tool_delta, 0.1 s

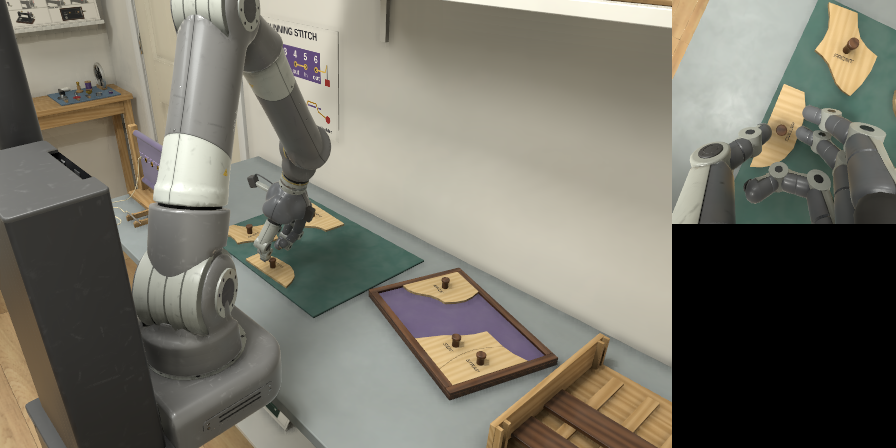R -151 667 1119, -30 94 16, 47 0 88, 32, tips 0 -29 176, 30 33 178, 0 26 178, -30 -25 119. Camera 733, -1 48 88, 100 1 0

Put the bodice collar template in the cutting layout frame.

R499500502500500500501t500500500i500500500m500500500r500500499
